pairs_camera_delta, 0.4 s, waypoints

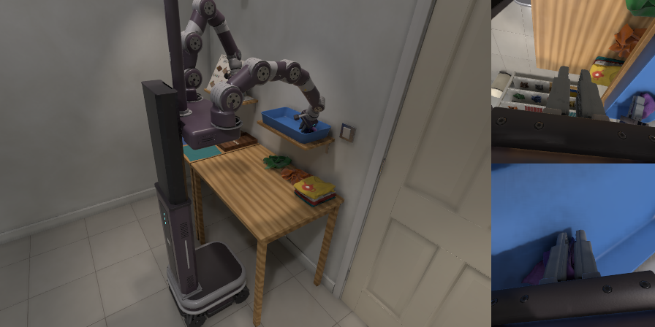R 323 -196 1541, -16 44 88, -45 -83 33, 11. L -28 -357 1494, 14 96 25, 84 -25 48, 14. Base. Camera 951, 2 -86 -50

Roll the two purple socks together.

R: position x=+7 y=+5 z=-7 rotation rx=-4.0 ry=+1.0 rz=-2.1 grip=-5 | L: position x=+0 y=+0 z=+0 | base forward=+0 left=+0 turn_left=+0.0
